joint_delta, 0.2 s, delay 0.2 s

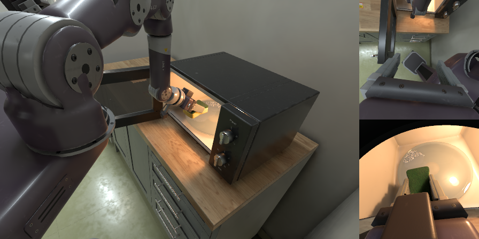R joints 8 72 5 102 35 -54 -1, 546 -360 98, 60 -55 -58, -67 -74 0, 51. L joints -30 -5 2 137 36 33 126, 282 -26 400, 8 -43 -90, -83 -52 17, 94. Torso joints 946. Camera -142 -393 544, 79 12 -61, 19 -98 5

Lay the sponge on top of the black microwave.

R428402541713517377611499 L501497505497500500499500
